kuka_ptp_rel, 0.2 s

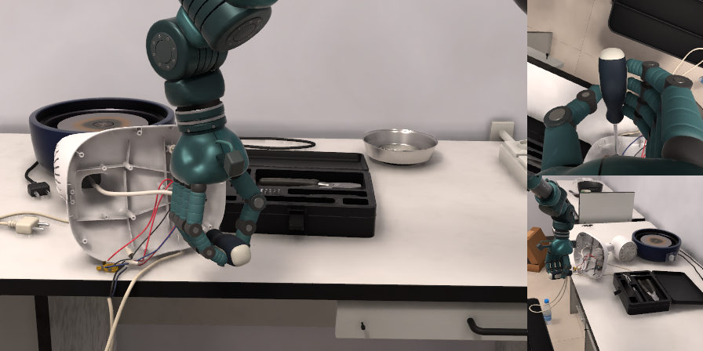R joints -52 43 92 5 56 -65, 385 443 90, -8 -18 -98, -41 90 -13, 24, tips 0 -24 145, 35 19 146, 12 19 146, -12 18 146, -35 16 146. Camera -571 403 510, 94 -1 -33, 0 -100 2

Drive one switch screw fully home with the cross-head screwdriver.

PTP_REL {A1 3.01, A2 -1.10, A3 2.15, A4 -7.25, A5 -3.43, A6 2.64}
GRIP(9.2)
SET_little({little_x 0.0, little_y 1.9, little_z 0.7})
